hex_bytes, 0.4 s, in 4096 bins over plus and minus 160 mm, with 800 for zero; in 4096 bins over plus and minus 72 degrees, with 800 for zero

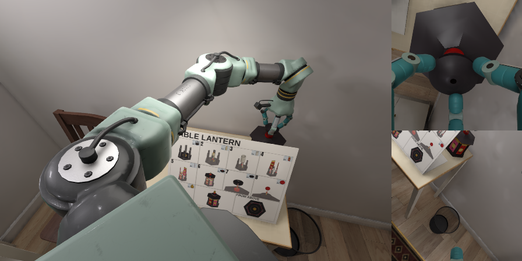R 440 298 -70, -21 52 83, 97 -2 26, 142, tips 0 -82 147, 71 41 147, -71 41 147. L 309 524 509, 0 100 0, -60 0 80, 48, tips 0 28 146, 30 -17 146, -28 -17 146. Base. Head 52 47. Camera 715, 0 73 68, 100 0 0

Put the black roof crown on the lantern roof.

8008008008008008000008008008008008008008008008007FE807920800800800C488008008008008008008078117F3800800800800800
